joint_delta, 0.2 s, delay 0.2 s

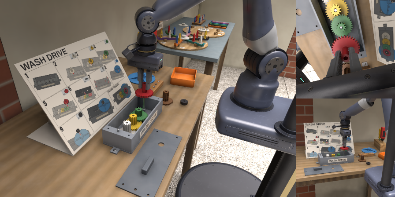R joints -31 31 90 0 60 -59, 431 225 138, 0 0 -100, 100 0 0, 17. Torso joints 496. Base. Camera 154 855 493, 33 -79 -51, -91 -41 4

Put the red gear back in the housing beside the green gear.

R500537521500440500483 B500500500
